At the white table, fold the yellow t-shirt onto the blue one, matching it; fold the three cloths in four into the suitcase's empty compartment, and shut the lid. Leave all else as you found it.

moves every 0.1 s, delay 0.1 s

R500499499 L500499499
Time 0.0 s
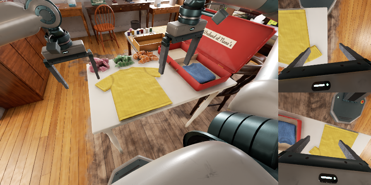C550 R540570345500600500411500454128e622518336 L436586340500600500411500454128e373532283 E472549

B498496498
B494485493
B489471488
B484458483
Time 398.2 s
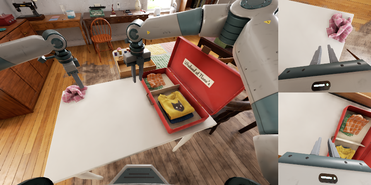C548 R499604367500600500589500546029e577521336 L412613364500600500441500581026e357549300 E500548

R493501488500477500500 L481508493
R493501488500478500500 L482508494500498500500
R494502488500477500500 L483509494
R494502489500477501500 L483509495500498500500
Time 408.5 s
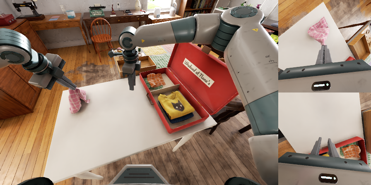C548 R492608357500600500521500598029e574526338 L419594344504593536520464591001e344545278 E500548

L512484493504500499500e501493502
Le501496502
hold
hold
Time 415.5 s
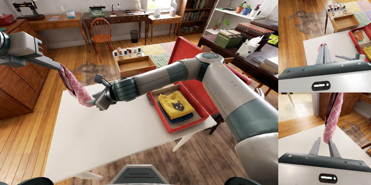C548 R440605332424559528535500594035e571562341 L417562342505579561598485512001e341536269 E500548

hold
hold
hold
hold
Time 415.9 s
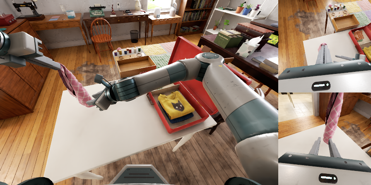C548 R440605332424559528535500594035e571562341 L417562342505579561598485512001e341536269 E500548

hold
hold
hold
hold
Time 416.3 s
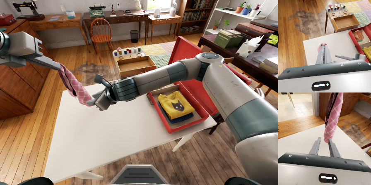C548 R440605332424559528535500594035e571562341 L417562342505579561598485512001e341536269 E500548

hold
hold
hold
hold
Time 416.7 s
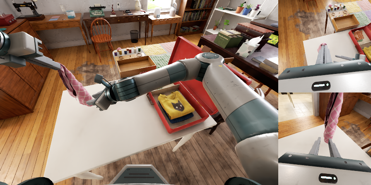C548 R440605332424559528535500594035e571562341 L417562342505579561598485512001e341536269 E500548

hold
hold
hold
hold
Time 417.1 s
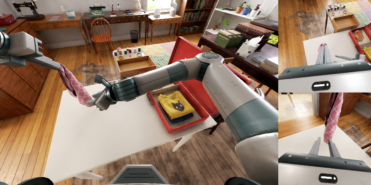C548 R440605332424559528535500594035e571562341 L417562342505579561598485512001e341536269 E500548

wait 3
R499498499500501501500e497499500
R496497499500503501500
R491497498501506501500
R487497497501509502496
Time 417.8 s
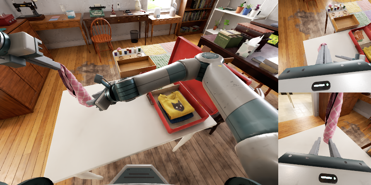C548 R440605332424559529536500593035e570562341 L417563342505579561598485512001e341536269 E500548

R484496497502511502500
R481495497502513503500
R480495497502514503500
R479494496502515504496e454514495
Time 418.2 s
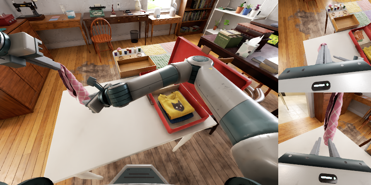C548 R435604332427557538545499589031e561566341 L417563342505579561598485512001e341536269 E500548

R479494496502515504500
R479494496503515504500
R481495497502514503500
R483495497502513503500
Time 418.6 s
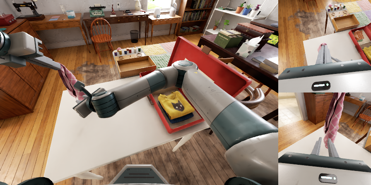C548 R428603331432553550559500581027e547570339 L417562342505579561598485512001e341536269 E500548

R486496497502510502500
R490496497502508502497
R494497498
hold
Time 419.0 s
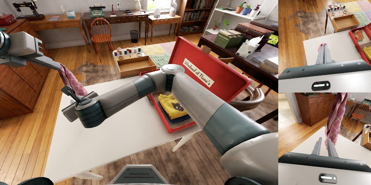C548 R422602330437550560569500573024e535573336 L418562342505579561598485512001e342536269 E500548

hold
hold
hold
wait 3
R500496499
